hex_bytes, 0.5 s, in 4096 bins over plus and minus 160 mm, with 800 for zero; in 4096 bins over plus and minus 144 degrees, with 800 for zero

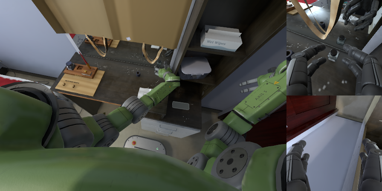R 596 475 293, 46 84 29, -88 46 9, 126, tips 18 -74 147, 18 74 147, -18 74 147, -18 -74 147. L 134 675 583, -17 50 85, 98 0 20, 39, tips 18 28 147, 18 -28 146, -18 -28 146, -18 28 146. Base. Camera 769, 0 89 45, 100 0 0

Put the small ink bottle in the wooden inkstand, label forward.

8008008008008008000008008008008008008008008008008008008007C77F39098017F9802AEF800800800800800800800800800800800800800800800
